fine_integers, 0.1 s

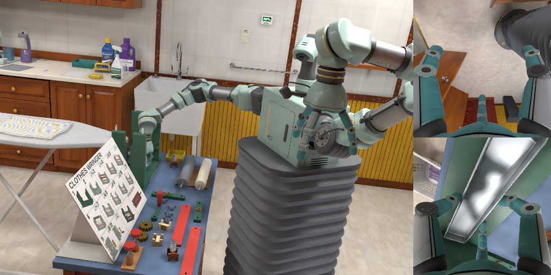R 449 -566 35, 10 -6 -99, -88 47 -12, 68, tips 0 -49 147, 33 20 146, -32 20 146. L 270 407 529, 0 0 -100, 0 -100 0, 142, tips 0 82 147, 71 -41 147, -71 -41 147. Base. Camera 847 1090 840, -38 -86 -35, -93 37 9
44898,-56625,3467,-15856,26431,-1583,6786,0,-4888,14689,3326,2008,14607,-3218,2032,14605,27031,40696,52876,-31415,1,29,14210,0,8201,14657,7110,-4105,14652,-7110,-4104,14653,0,0,0

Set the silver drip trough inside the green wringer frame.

44518,-56400,3487,-15909,26279,-1464,5270,0,-3757,14560,3170,1333,14507,-3135,1265,14515,27034,40735,52868,-31420,-1,30,14210,0,8201,14657,7110,-4105,14652,-7110,-4104,14652,3,6,5
